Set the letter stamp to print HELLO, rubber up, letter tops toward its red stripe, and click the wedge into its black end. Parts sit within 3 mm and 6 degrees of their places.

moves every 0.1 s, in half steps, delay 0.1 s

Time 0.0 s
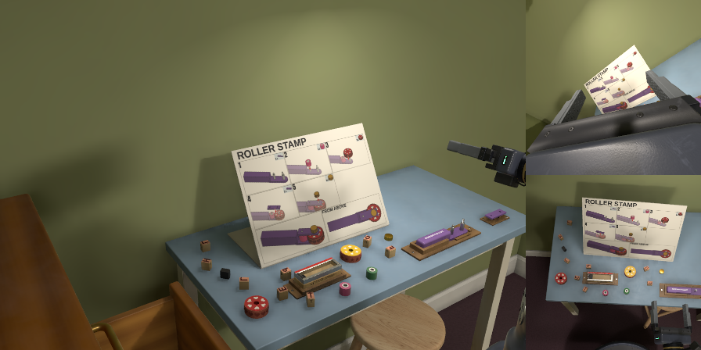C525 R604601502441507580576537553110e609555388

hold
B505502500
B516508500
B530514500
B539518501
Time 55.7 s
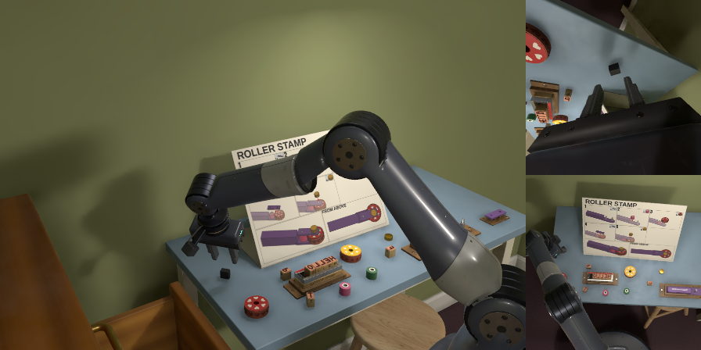C525 R474670501509592539404498528039e538578448

R500522510
R501510506
hold
hold
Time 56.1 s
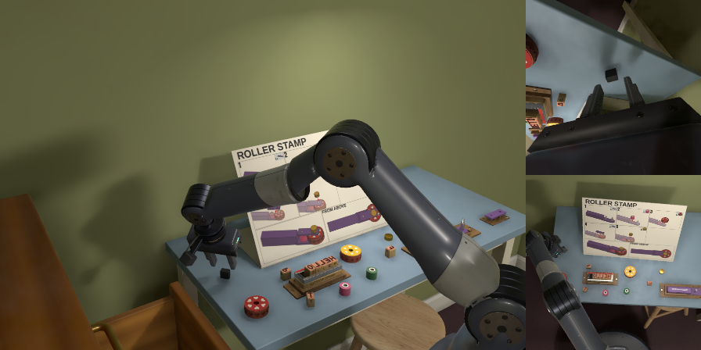C525 R473676503512591541403501526039e535583450

hold
hold
R504498501
hold
R504498501
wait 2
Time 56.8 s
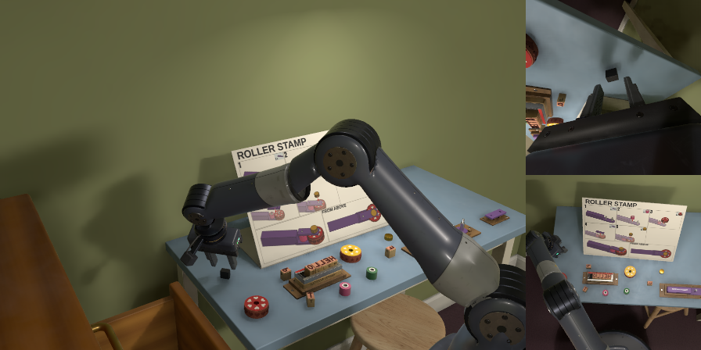C525 R473676503511591541404500526039e535582450

hold
R503504502
R504512505
R504516508
R504516508502500501500
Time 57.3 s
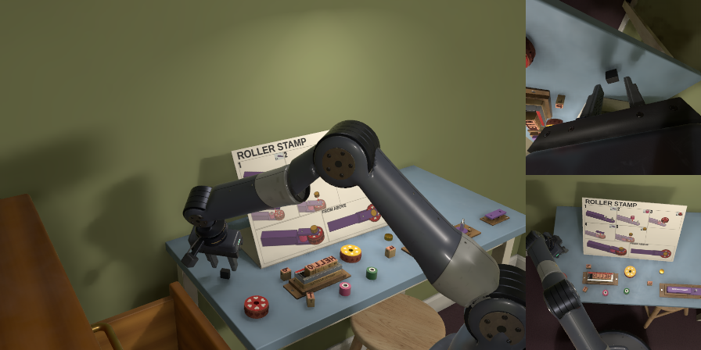C525 R474678504512591541404501526039e535583450

R502514507
R504510505
hold
hold
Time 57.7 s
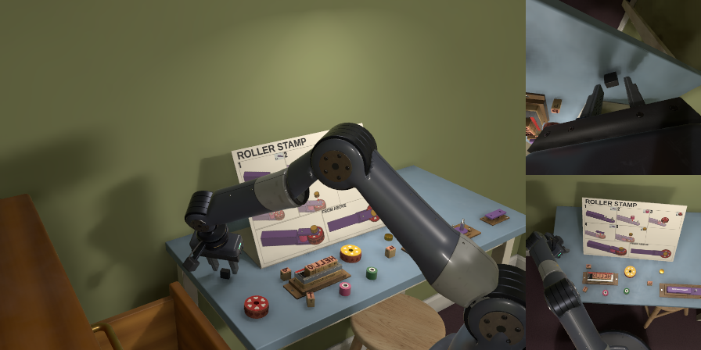C525 R474681505511590541404500526039e534585451

R503498500500500500461
hold
hold
hold
hold
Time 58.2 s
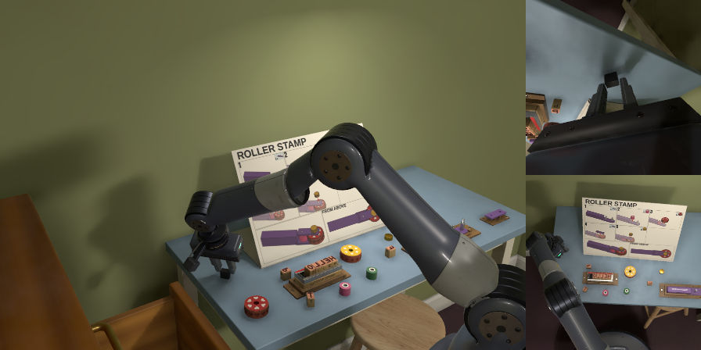C525 R474681505511590541404500526021e534585451

hold
hold
hold
R503484500
R503466500
